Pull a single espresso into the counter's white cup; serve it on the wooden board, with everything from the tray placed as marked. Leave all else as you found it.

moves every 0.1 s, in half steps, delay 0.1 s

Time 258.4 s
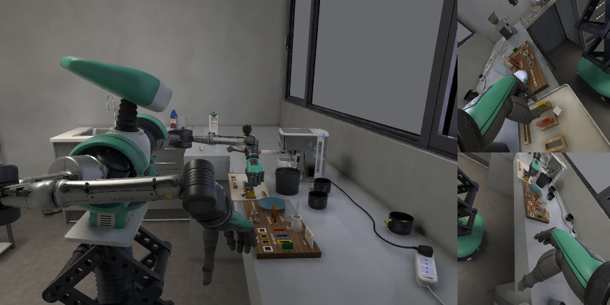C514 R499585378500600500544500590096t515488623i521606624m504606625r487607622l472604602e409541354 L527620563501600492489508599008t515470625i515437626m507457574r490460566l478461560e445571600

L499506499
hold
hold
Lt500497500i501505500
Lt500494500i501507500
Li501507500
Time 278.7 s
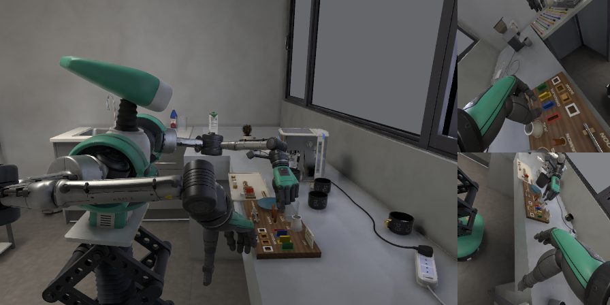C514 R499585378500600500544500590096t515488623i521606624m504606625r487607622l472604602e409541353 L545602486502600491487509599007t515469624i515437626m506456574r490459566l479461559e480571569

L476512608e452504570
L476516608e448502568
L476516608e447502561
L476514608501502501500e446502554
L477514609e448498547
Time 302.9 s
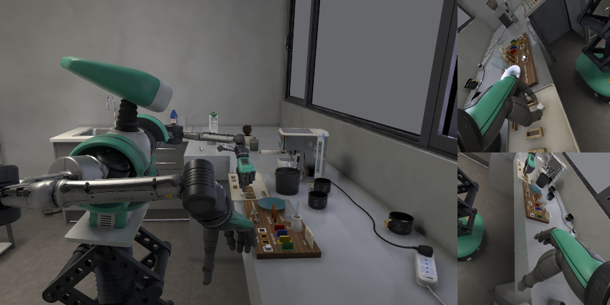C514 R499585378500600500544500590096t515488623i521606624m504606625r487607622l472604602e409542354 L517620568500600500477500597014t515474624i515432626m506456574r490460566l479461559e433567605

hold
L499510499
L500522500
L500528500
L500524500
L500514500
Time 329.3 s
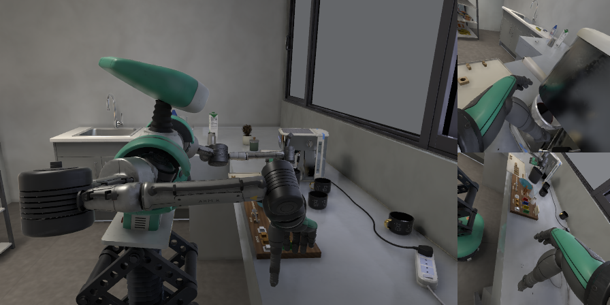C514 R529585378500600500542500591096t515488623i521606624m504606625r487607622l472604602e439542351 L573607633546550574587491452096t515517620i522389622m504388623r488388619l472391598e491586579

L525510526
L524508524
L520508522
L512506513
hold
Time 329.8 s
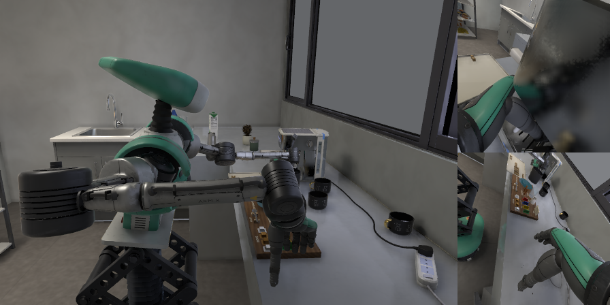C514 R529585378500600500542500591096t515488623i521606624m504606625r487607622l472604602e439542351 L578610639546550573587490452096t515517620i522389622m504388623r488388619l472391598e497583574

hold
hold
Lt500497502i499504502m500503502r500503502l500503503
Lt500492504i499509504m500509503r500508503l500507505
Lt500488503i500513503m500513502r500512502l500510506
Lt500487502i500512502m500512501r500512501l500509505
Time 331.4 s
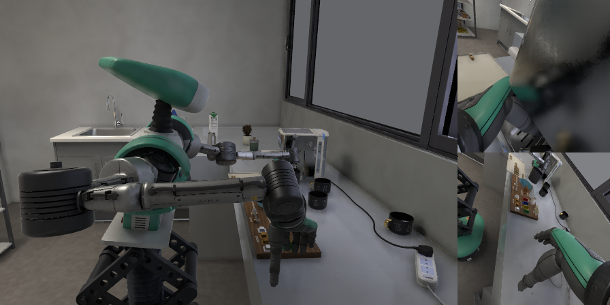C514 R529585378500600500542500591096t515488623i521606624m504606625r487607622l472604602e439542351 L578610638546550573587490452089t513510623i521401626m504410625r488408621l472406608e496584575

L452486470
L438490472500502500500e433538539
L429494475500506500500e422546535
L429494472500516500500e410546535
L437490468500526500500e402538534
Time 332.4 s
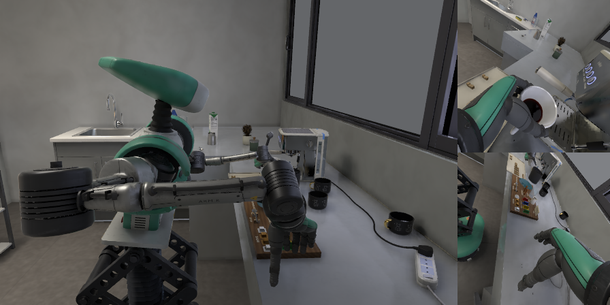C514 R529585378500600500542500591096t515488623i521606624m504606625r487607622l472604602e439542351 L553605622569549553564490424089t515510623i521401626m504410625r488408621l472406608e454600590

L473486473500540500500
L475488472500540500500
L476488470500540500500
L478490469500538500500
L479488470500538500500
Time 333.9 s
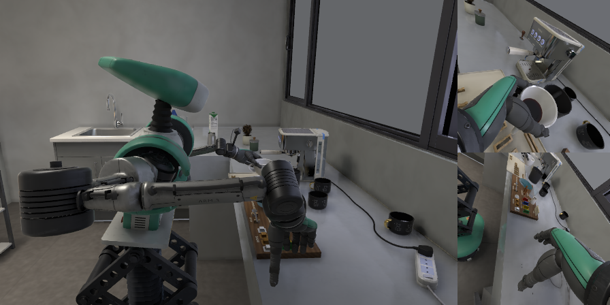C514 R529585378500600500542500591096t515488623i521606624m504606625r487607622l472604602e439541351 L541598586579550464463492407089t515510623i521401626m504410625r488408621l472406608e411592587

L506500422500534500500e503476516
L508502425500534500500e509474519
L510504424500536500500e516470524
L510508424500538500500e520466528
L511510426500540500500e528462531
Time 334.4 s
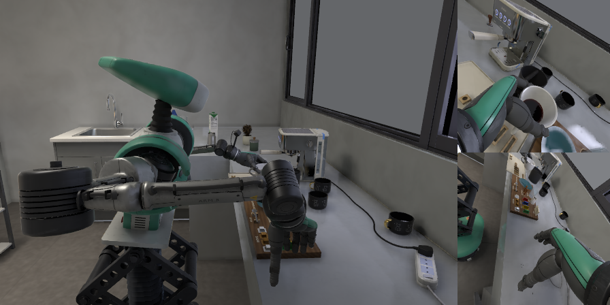C514 R529585378500600500542500591096t515488623i521606624m504606625r487607622l472604602e439541351 L543599565564550441436492424089t515510623i521401626m504410625r488408621l472406608e414585592

L512512430500540500500e538456533
L512518433500540500500e546446537
L514520434500540500500t504475503i499511501e556444536
L515520439500538500500
L515520441500538500500
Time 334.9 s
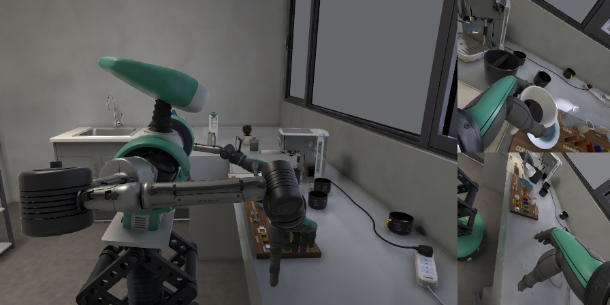C514 R529585378500600500542500591096t515488623i521606624m504606625r487607622l472604602e439541351 L545603546539550423413492451089t515510623i520401626m504410625r488408621l472406608e427572601

L512520447499534501500e568454519
L510518457500528500500
L507516469500520500500
L505516479500514500500t502475503i501511501
L503510489
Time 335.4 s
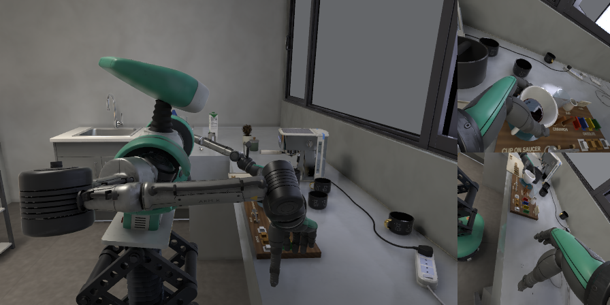C514 R529585378500600500542500591096t515488623i521606624m504606625r487607622l472604602e439541351 L547609534517550415403492476089t516510623i520401626m504410625r488408621l472406608e442561604

L500502497
hold
hold
hold
hold
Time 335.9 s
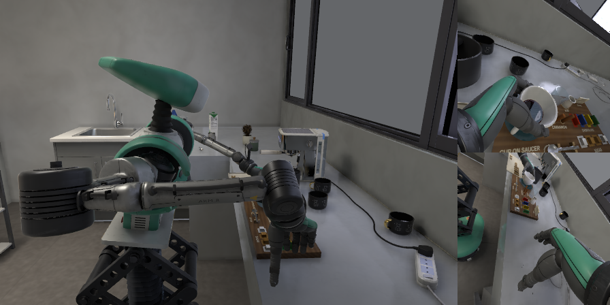C514 R529585378500600500542500591096t515488623i521606624m504606625r487607622l472604602e439541351 L547609533516550415403492477089t515510623i521401626m504410625r488408621l472406608e443560604

L501500501
L503504503500500503500
L503508503i500510501
L503510503500500503500
L503510503500500503500
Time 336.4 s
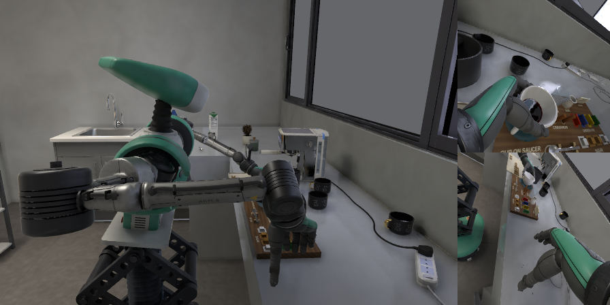C514 R529585378500600500542500591096t515488623i521606624m504606625r487607622l472604602e439541351 L547611533515550415403490477089t515509623i521401626m504410625r488408621l472406608e444559604

L503508503
L503508503
L501506501
L500506500
L500508500
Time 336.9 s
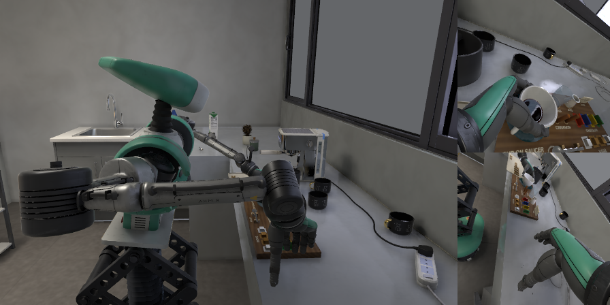C514 R529585378500600500542500591096t515488623i521606624m504606625r487607622l472604602e439541351 L548613534515550415403490477089t515509623i521401626m504410625r488408621l473406608e446558604

L500498500
hold
Li500510501l496500500
hold
hold
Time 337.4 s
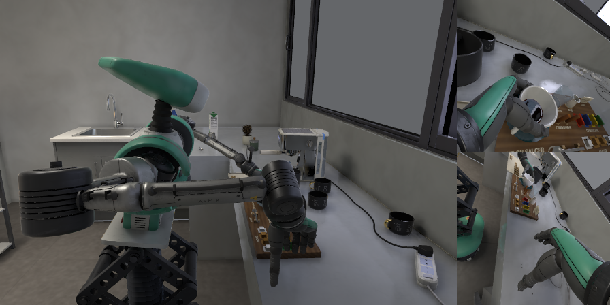C514 R529585378500600500542500591096t515488623i521606624m504606625r487607622l472604602e439541351 L548613534514550415403490477089t515509623i521401626m504410625r488408621l473407608e446558604

hold
hold
L499500499t503477503i500505501
Lt502490502i500504501m500501500l499499500
Lt500501500i500500501m500499500l500499500
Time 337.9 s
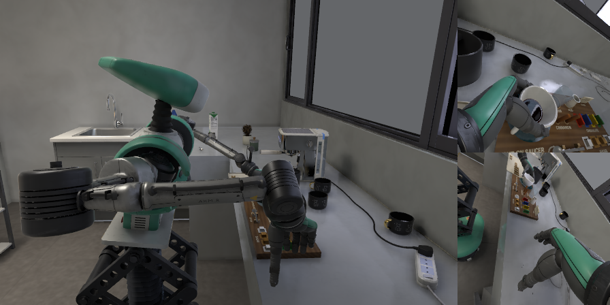C514 R529585378500600500542500591096t515488623i521606624m504606625r487607622l472604602e439541351 L548613534515550415403490477090t515509623i521400626m504409625r488408621l473409608e446558604

Lt500502500i500499500r500499500
Lt500502500m500499500r500498500l499499500
Lt500502500i500497499m500498500r500497500l498497499
Lt500503499i500496498m500496500r500495500l498496498
Lt500506498i500489495m500485500r500488500l498491496
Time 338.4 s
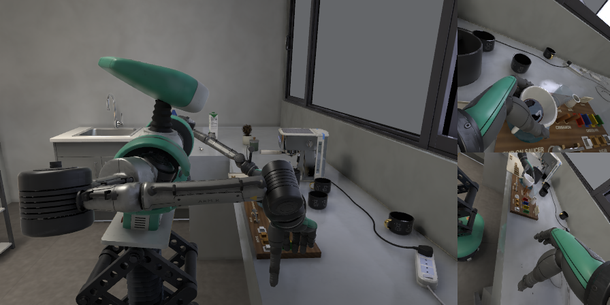C514 R529585378500600500542500591096t515488623i521606624m504606625r487607622l472604602e439541351 L548613533514550415403490478096t515513623i521398625m504406625r488406621l474407608e446558604

Lt500509495i500484491m500481496r500483496l497480488
Lt500507497i500488494r500485496l497477485
Lt500502498i500495497l499488492
Li500501501l500499499
Li500504502l501504503
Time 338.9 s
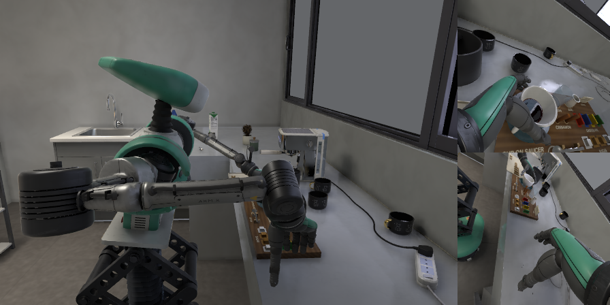C514 R529585378500600500542500591096t515488623i521606624m504606625r487607622l472604602e439541351 L548613533514550415403489478096t515520619i521383618m504387622r488387618l471385595e446558604

Lt500499500i500504502
L500496500
L498490507
L498480515
L496466525
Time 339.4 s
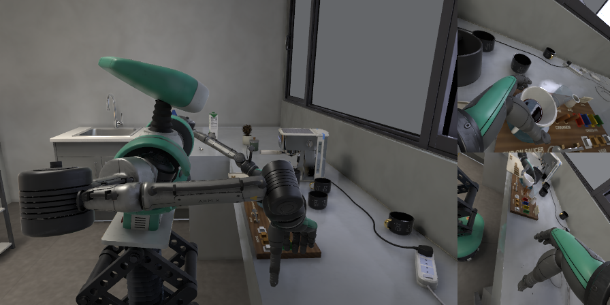C514 R529585378500600500542500591096t515488623i521606624m504606625r487607622l472604602e439541351 L548612534514550415403489478096t515519619i521387620m504387622r488386618l472389597e445559604

L492452534
L492444539
L493444541
L489458536508502500500
L481480530523506501500
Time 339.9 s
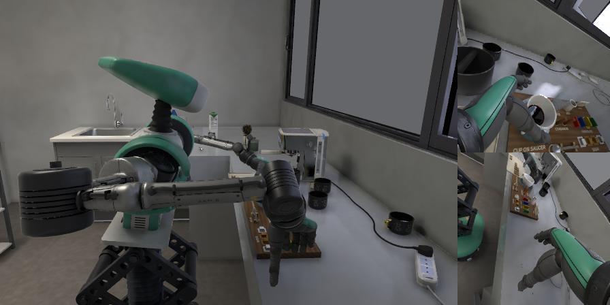C514 R529585378500600500542500591096t515488623i521606624m504606625r487607622l472604602e439541351 L546601543515550415403489477096t515519619i521387620m504387622r488386618l472389597e435567603

L476500524532506503500
L475508523538506504500
L475512520538508504500
L475512520538508504500
L475512520538508504500
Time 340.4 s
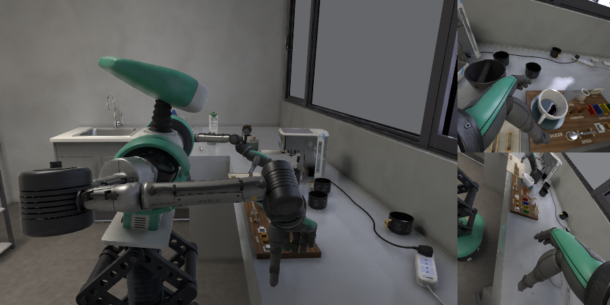C514 R529585378500600500542500591096t515488623i521606624m504606625r487607622l472604602e439541351 L540601550510572431402493479096t515519619i521387620m504387621r488386618l472389597e430570602

L475512520540506502500
L476514518538508501500e489494499
L476514518537508502500
L475514517538508504500
L476512518538506504500
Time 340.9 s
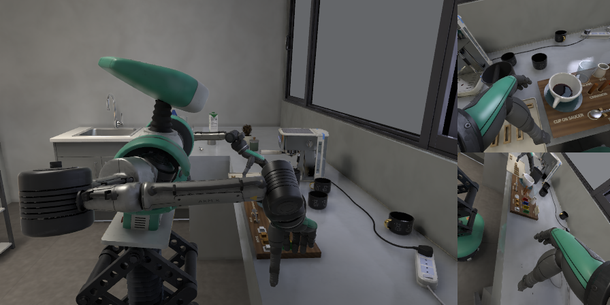C514 R529585378500600500542500591096t515488623i521606624m504606625r487607622l472604602e439541351 L534605557505591459401498484096t515519619i521387620m504387621r488386618l472389597e427570601

L473516518538506504500
L475518517537506502500
L479520516531506502500e496508496
L485522510521504503500e499512496
L491518505513504502500
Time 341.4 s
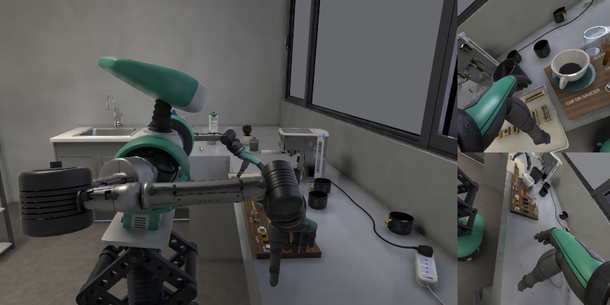C514 R529585378500600500542500591096t515488623i521606624m504606625r487607622l472604602e439541351 L528610563502599490401501488096t515519619i521387620m504387621r488386618l472389597e425571601

hold
hold
hold
L500508500t500497502i500503502m500504502r500503502l500504503
L500518500t500492505i500509505m500510504r500509504l500509506
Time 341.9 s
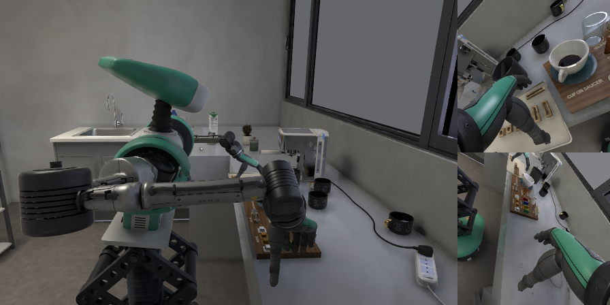C514 R529585378500600500542500591096t515488623i521606624m504606625r487607622l472604602e439541351 L526612564501600495401501490096t515519619i521387620m504388622r488387618l472390598e425572600

L500524500t500489505i500511505m500512503r500512504l500510507
L500524500t500489504i500513504m500511502r500511502l500509505
L500524500t500489502i500511502m500510501r500510500l500506503
L500524500i500510500m500513500r500512500l500504502
L500522500i500510500m500512500r500512500l500501501
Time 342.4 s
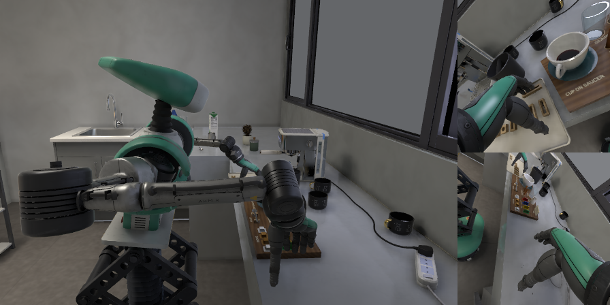C514 R529585378500600500542500591096t515488623i521606624m504606625r487607622l472604602e439541351 L527619564501600495401500490082t515503625i521405626m504406626r488405621l472402605e424572600

L500522500501498499500t500494500i500510500m500512500r500513500
L500520500t500490500i500509500m500505500r500505500l500502501e497512497
L500518500500500500500t500490500i500503500m500504500r500504500l500507503e499516496
L500516500t500491500i500503500l500510503e500510497
L500516500t500498500i500503500m500503500l500510502
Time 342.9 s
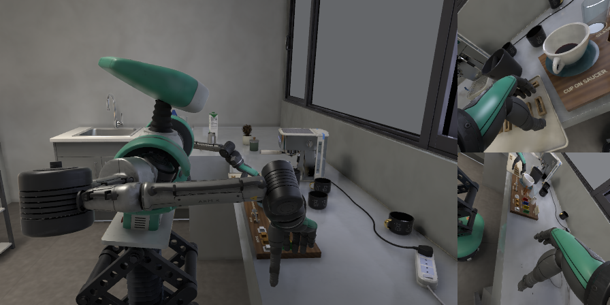C514 R529585378500600500542500591096t515488623i521606624m504606625r487607622l472604602e439541351 L527624564501600495401501489060t515491625i521416626m504417625r488416622l472409608e424574600

L500518500t500502500i500501500m500501500l500501500
L500516500t500502500l500501500
Lt501492499i500504499m500502499l500502500
Lt500500499i501500500m500499500
L500500500t500500499i500501500m500499500
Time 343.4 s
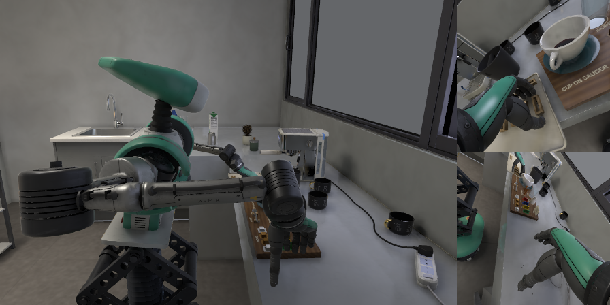C514 R529585378500600500542500591096t515488623i521606624m504606625r487607622l472604602e439541351 L527627564501600495401501489053t515487624i521420625m504419625r488417622l473415609e424574600

Lt500501500i500498500
Lt500496500i500503500m500503500r500503500l500503500
Lt500490500i500509500m500509500r500508500l500509500
Lt500488500i500511500m500512500r500512500l500512500
Lt500495500i500502500m500501500r500507500l500506500
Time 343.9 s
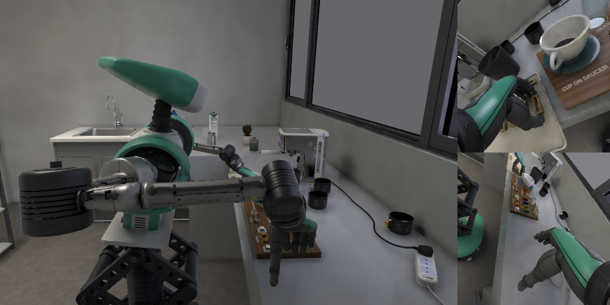C514 R529585378500600500542500591096t515488623i521606624m504606625r487607622l472604602e439541351 L527627564501600495401501489043t515483624i521425626m504425625r488423622l473424609e424574600

Lt501487498i500505499m500500499r500502500
Lt502474494i500510498m500502499r500503499
Lt502469491i499514496m500506498r500504499
Lt502472492i499515496
L499500501t502470491i499520495m501508498l500504500
L495498510500502500500
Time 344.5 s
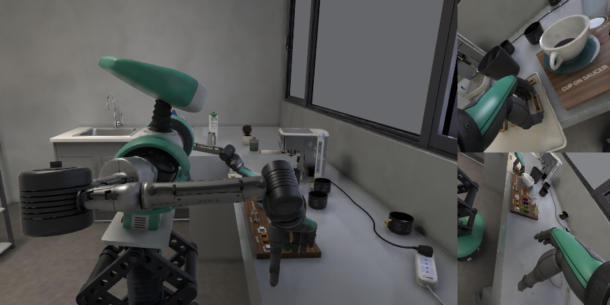C514 R529585378500600500542500591096t515488623i521606624m504606625r487607622l472604602e439541351 L527627564501600495401501489039t516479624i521424625m503426624r488422622l473425609e424574600

L492498521500506500500m501506499
L487498530500510500500t501472492m501502500
L485498532500512500500t500479495i500516497m500499501
L487498530500510500500t499483496i500514498r500504499
L489498526500508500500
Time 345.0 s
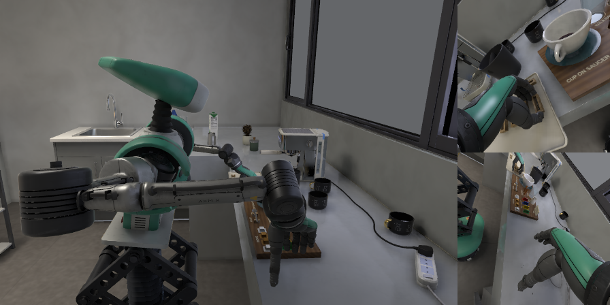C514 R529585378500600500542500591096t515488623i521606624m504606625r487607622l472604602e439541351 L524627569501600495400501495037t516479624i521424625m504429624r488423622l473429609e419577597

Lt499484497i499513498m501499500
L497498505500502500500
Lt499484497
Lt499482496i500514497m501500500
Lt499478495i500515497m501501500
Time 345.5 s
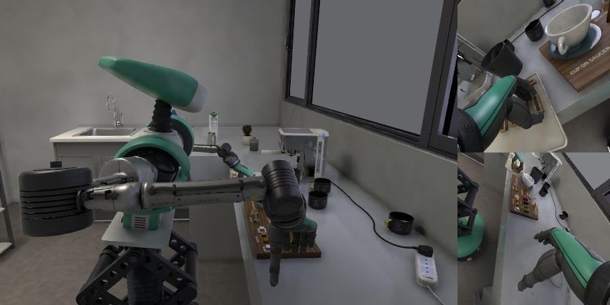C514 R529585378500600500542500591096t515488623i521606624m504606625r487607622l472604602e439541351 L523627573501600495400501499038t516480624i521424626m504429624r488423622l473429609e416578596

Lt499477494i499516497 B499503499
B498508497
B497514495
L498500504 B496519493
Lt499482496i500514497 B494525491
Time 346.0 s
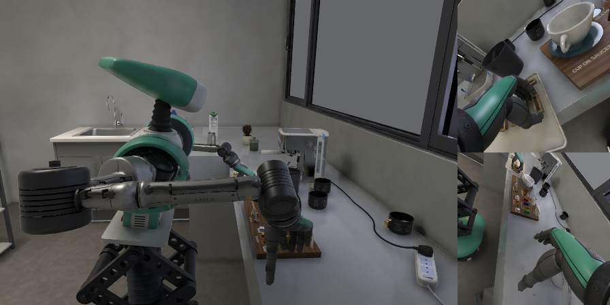C514 R526585382500600501543500590096t515488623i521606624m504606625r487607622l472604602e436541356 L523627576500600495400500500038t515479624i521424626m504429625r487422621l473429609e416578601

Lt499486497i500512498m500499500r501504499 B493530489
B492535487
Li499512498 B491539486
Lt500485497 B490543484
B489547483
